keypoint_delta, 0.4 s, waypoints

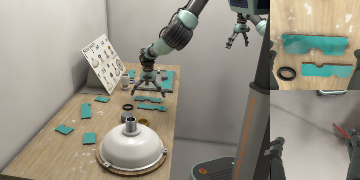R 678 439 1589, 0 100 0, -95 0 -31, 126, tips 0 -75 146, 12 74 147, -12 74 147. L 65 610 1208, 1 100 0, 97 -1 -25, 126, tips 0 89 136, 12 -88 138, -12 -88 138. Base. Camera 643, 0 43 90, 100 1 0

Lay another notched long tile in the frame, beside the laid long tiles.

R501500500499501501499500501 L503522500496502500496499500i500500500m500501500 B499501500
